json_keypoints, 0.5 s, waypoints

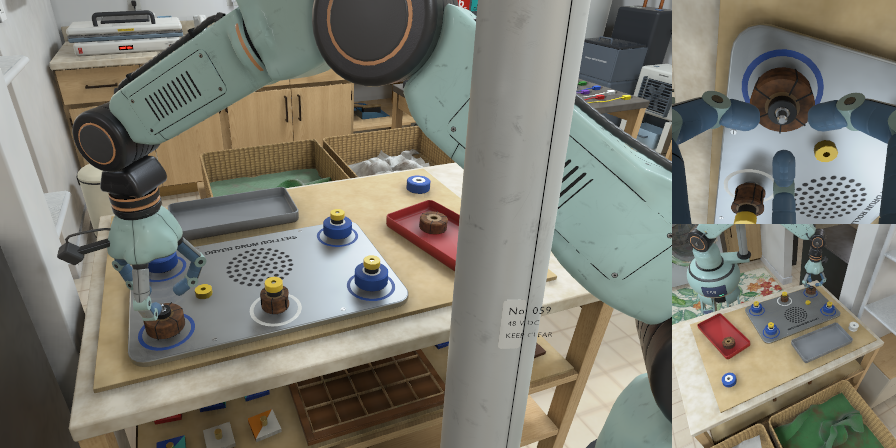R 254 551 78, 0 -1 -100, 100 4 0, 38, tips 0 -27 133, 23 14 133, -24 14 133. Base. Camera -303 317 524, 86 -3 -50, -4 -100 0
{"arm": {"points": [253.4, 551.5, 197.9, 224.5, 549.7, 77.8, 282.9, 551.8, 78.0], "thumb": [0.0, -27.4, 132.8], "index": [23.3, 13.7, 132.9], "middle": [-23.6, 13.6, 132.8]}, "base": [0.0, 0.0, 0.000]}

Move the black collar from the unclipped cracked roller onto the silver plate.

{"arm": {"points": [254.5, 551.8, 185.9, 229.2, 550.3, 65.9, 279.4, 552.1, 65.9], "thumb": [0.0, -21.4, 132.8], "index": [18.3, 10.7, 132.9], "middle": [-18.7, 10.6, 132.8]}}
